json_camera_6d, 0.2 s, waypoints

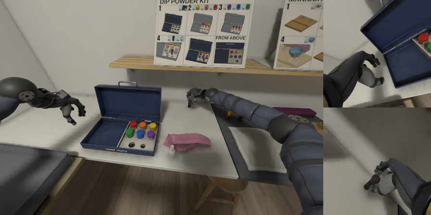R 205 -54 805, -10 50 86, -24 -85 47, 43, tips 15 18 125, 23 76 125, 6 75 125, -10 40 66, -22 39 59. L -383 48 515, 0 81 59, -2 59 -81, 41, tips 15 -19 125, 24 -75 126, 7 -75 126, -10 -40 66, -22 -39 60. Base. Head -4 36. Camera 496, 0 -81 -59
{"right": {"position": [0.205, -0.054, 0.805], "rotation": [-0.965, 0.157, -0.210, -0.240, -0.849, 0.470], "gripper": 0.043, "thumb": [0.015, 0.018, 0.125], "index": [0.023, 0.076, 0.125], "middle": [0.006, 0.075, 0.125], "ring": [-0.010, 0.040, 0.066], "little": [-0.022, 0.039, 0.059]}, "left": {"position": [-0.383, 0.048, 0.515], "rotation": [1.000, 0.009, -0.013, -0.015, 0.590, -0.807], "gripper": 0.041, "thumb": [0.015, -0.019, 0.125], "index": [0.024, -0.075, 0.126], "middle": [0.007, -0.075, 0.126], "ring": [-0.010, -0.040, 0.066], "little": [-0.022, -0.039, 0.060]}, "base": [0.000, 0.000, 0.000], "head": [-0.069, 0.634]}

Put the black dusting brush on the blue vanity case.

{"right": {"position": [0.205, -0.054, 0.805], "rotation": [-0.965, 0.156, -0.209, -0.239, -0.850, 0.470], "gripper": 0.040, "thumb": [0.015, 0.020, 0.125], "index": [0.023, 0.074, 0.125], "middle": [0.006, 0.073, 0.125], "ring": [-0.010, 0.040, 0.066], "little": [-0.021, 0.040, 0.059]}, "left": {"position": [-0.383, 0.048, 0.515], "rotation": [1.000, 0.009, -0.012, -0.015, 0.590, -0.807], "gripper": 0.041, "thumb": [0.015, -0.018, 0.125], "index": [0.024, -0.076, 0.126], "middle": [0.007, -0.075, 0.126], "ring": [-0.010, -0.040, 0.066], "little": [-0.021, -0.040, 0.060]}, "base": [0.000, 0.000, 0.000], "head": [-0.070, 0.634]}
